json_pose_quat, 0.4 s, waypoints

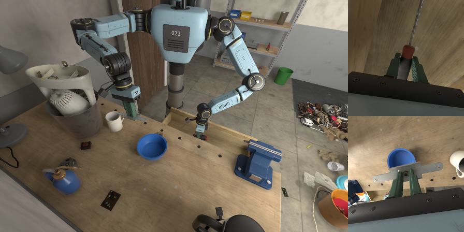R 531 -98 423, 13 15 -98, -26 -95 -18, 15. L 312 215 91, 9 0 -100, -100 3 -9, 26. Camera 969 153 882, -71 -11 -70, -20 98 5
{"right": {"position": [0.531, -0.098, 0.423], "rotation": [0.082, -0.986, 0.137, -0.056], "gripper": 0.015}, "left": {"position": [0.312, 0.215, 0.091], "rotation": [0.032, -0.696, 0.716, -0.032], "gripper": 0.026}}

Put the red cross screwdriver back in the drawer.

{"right": {"position": [0.534, -0.028, 0.350], "rotation": [0.162, -0.954, 0.244, -0.059], "gripper": 0.000}, "left": {"position": [0.317, 0.215, 0.040], "rotation": [0.036, -0.695, 0.717, -0.034], "gripper": 0.000}}
